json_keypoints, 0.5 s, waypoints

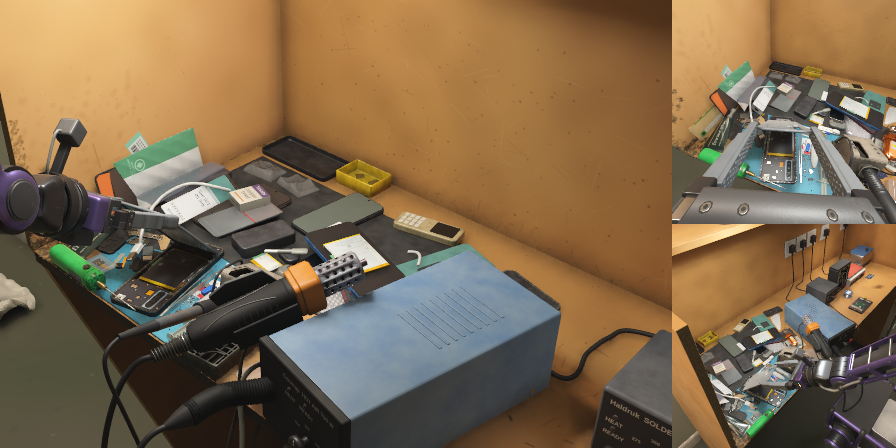R 452 355 907, 82 22 -53, 26 -97 0, 75. Camera -68 -455 1493, 62 57 -54, 68 -73 1
{"arm": {"points": [353.6, 327.9, 971.0, 439.1, 400.8, 907.3, 464.1, 308.8, 907.0]}}

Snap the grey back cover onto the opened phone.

{"arm": {"points": [322.7, 319.1, 916.9, 400.9, 385.0, 841.0, 423.6, 303.3, 840.9]}}
